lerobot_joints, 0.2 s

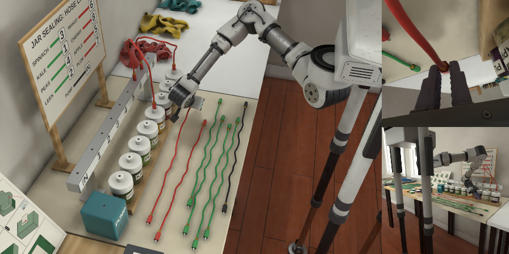R joints 49 103 -123 109 70 -95 -20, 688 -184 869, -3 -72 -70, 99 -11 8, 13. Torso joints 689. Base. Camera 382 1006 1896, 19 -70 -69, -97 -26 0
{"j1.pos": 48.6, "j2.pos": 103.1, "j3.pos": -123.3, "j4.pos": 108.8, "j5.pos": 70.1, "j6.pos": -95.0, "j7.pos": -20.0, "grip.pos": 12, "t1.pos": 689.2, "forward.pos": 0.0, "left.pos": 0.0, "turn_left.pos": 0.0}

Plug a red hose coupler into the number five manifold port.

{"j1.pos": 56.3, "j2.pos": 105.7, "j3.pos": -115.6, "j4.pos": 110.3, "j5.pos": 75.5, "j6.pos": -88.4, "j7.pos": -20.3, "grip.pos": 0, "t1.pos": 689.3, "forward.pos": 0.0, "left.pos": 0.0, "turn_left.pos": 0.0}
